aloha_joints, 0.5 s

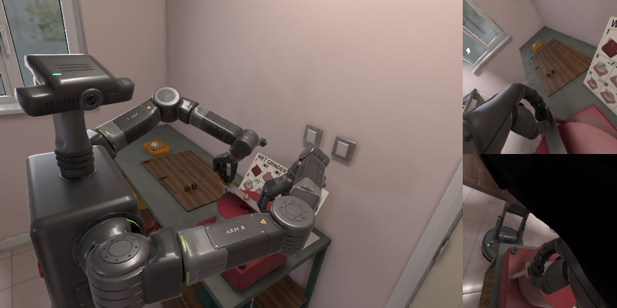R joints 91 15 -81 48 120 -112 -109, 501 -106 288, -1 1 -100, -87 50 1, 28, tips 15 23 124, 24 68 125, 7 65 125, -10 40 66, -21 39 60. L joints 114 13 -119 81 99 -105 150, 497 147 289, 1 0 -100, 3 -100 0, 25, tips 15 -25 124, 24 -65 126, 6 -66 125, -10 -40 65, -21 -39 59. Torso joints 382. Base. Camera -46 -549 812, 56 71 -43, 80 -59 8
[1.994, 0.223, -2.078, 1.412, 1.736, -1.830, 2.622, 0.26, 0.015, -0.025, 0.124, 0.024, -0.065, 0.126, 0.006, -0.066, 0.125, -0.010, -0.040, 0.065, -0.021, -0.039, 0.059, 1.581, 0.263, -1.414, 0.829, 2.089, -1.960, -1.901, 0.29, 0.015, 0.023, 0.124, 0.024, 0.068, 0.125, 0.007, 0.065, 0.125, -0.010, 0.040, 0.066, -0.021, 0.039, 0.060, 0.382, 0.000, 0.000, 0.000]

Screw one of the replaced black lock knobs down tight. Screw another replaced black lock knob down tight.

[2.069, 0.467, -2.057, 1.837, 1.335, -1.479, 2.011, 0.08, 0.018, -0.050, 0.117, 0.022, -0.052, 0.122, 0.006, -0.056, 0.121, -0.010, -0.040, 0.059, -0.020, -0.040, 0.054, 1.551, 0.600, -1.398, 1.336, 2.044, -1.362, -0.987, 0.09, 0.018, 0.046, 0.118, 0.022, 0.056, 0.122, 0.006, 0.055, 0.121, -0.010, 0.040, 0.061, -0.020, 0.040, 0.054, 0.381, 0.000, 0.000, 0.000]
